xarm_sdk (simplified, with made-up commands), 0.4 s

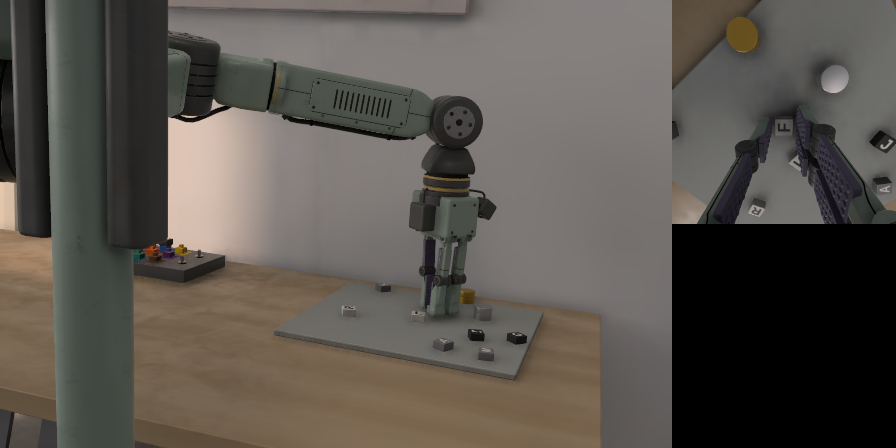R 763 -218 750, 0 0 -100, -66 -75 0, 25. Base. Camera -241 -390 1027, 94 30 -18, 32 -95 6
arm.set_servo_cartesian([762.7, -217.6, 749.7, -179.9, -0.1, -41.5])
arm.set_gripper_position(179)
base.move(0.0, 0.0, 0.0)

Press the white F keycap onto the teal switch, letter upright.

arm.set_servo_cartesian([762.7, -217.4, 748.7, -179.8, -0.1, -41.5])
arm.set_gripper_position(2)
base.move(0.1, 0.0, 0.0)
